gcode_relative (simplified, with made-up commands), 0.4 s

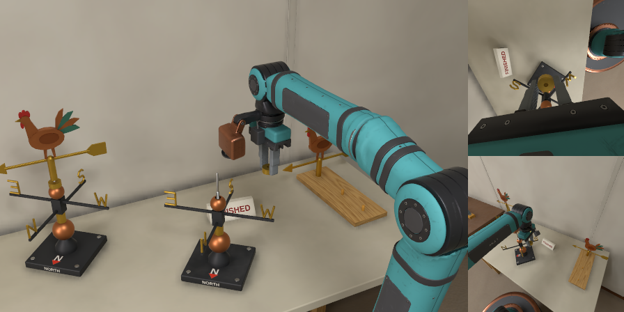R 475 -121 279, 0 0 -100, -98 18 0, 31. Camera -389 770 992, 65 -59 -48, -67 -74 -1

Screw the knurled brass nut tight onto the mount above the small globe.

G91 G1 X34.3 Y79.2 Z25.7 A-0.4 B-0.2 C15.2 S0.0
